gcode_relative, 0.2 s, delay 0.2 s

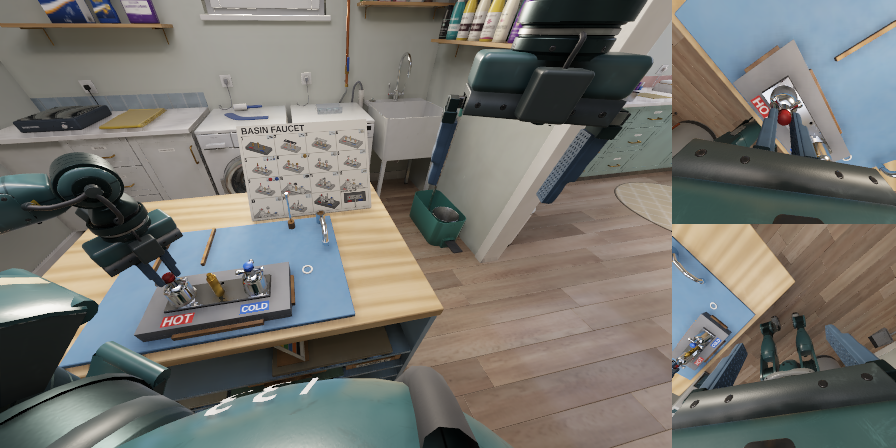R 387 -66 358, 0 0 -100, 0 -100 0, 110. L 249 426 133, 0 0 -100, 96 -26 0, 18. Base. Camera 109 28 493, 71 25 -66, 33 -94 0

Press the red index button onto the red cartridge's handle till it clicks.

T2 G91 G1 X-0.1 Y0.0 Z-0.8 A0.0 B0.0 C0.0 S33.3
